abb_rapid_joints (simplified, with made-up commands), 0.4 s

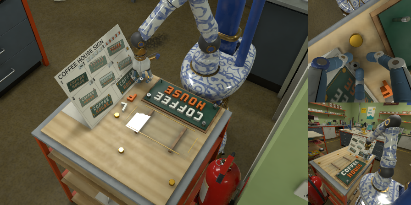R joints 55 15 16 124 -2 45 -68, 335 -217 36, -1 7 -100, 87 49 3, 31, tips 0 -23 146, 20 12 147, -20 12 146. Torso joints 485. Base. Camera 1220 398 1209, -53 -33 -79, -54 84 1
MoveAbsJ [55.2,14.8,16.4,123.6,-1.6,45.0,-67.6], v10, fine, tool0;
g_MoveTo 30.9;
Set_thumb [0.0,-23.4,146.4];
Set_index [20.4,11.9,146.7];
Set_middle [-20.0,11.9,146.4];
Set_torso [484.5];
Set_base [0.0,0.0,0.0];

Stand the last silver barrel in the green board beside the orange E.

MoveAbsJ [55.0,15.1,16.3,123.7,-1.7,44.6,-67.4], v10, fine, tool0;
g_MoveTo 23.4;
Set_thumb [0.0,-17.4,146.4];
Set_index [20.6,12.1,146.9];
Set_middle [-15.0,8.9,146.4];
Set_base [0.0,0.2,0.0];
